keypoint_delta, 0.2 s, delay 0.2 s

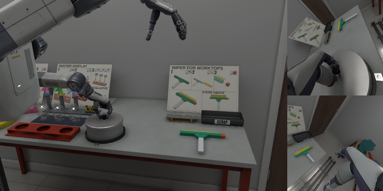R 73 75 843, 0 100 0, 100 0 5, 96, tips 15 -12 123, 21 106 124, 4 106 125, -13 107 122, -28 104 102. L -220 483 1098, 2 100 4, -97 3 -25, 15, tips 15 -31 124, 24 -61 125, 6 -62 125, -10 -42 56, -22 -42 51. Base. Camera 583, -1 33 95, 100 4 0

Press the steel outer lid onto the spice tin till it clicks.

R500500500 L499516500515499503486500495t502480493i498510496m500509496r500500500l500500500 B500500500
